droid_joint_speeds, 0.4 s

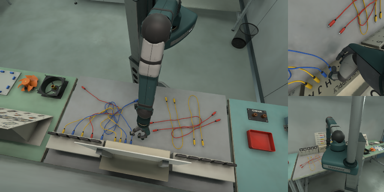R joints 59 63 96 -4 -112, 326 -507 75, -20 -74 -64, 62 41 -67, 14, tips 17 26 107, 17 68 108, 7 43 74. Torso joints 867. Base. Camera 490 -578 943, -33 30 -90, 70 72 -1

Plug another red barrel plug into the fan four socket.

[-0.19, -0.01, 0.52, -0.99, 1.30, 0.85, 0.000, 0.000, 0.000, 0.000, 0.000, 0.000, 0.000, 0.000, 0.000, 0.000, 0.000, 0.000, 0.000]
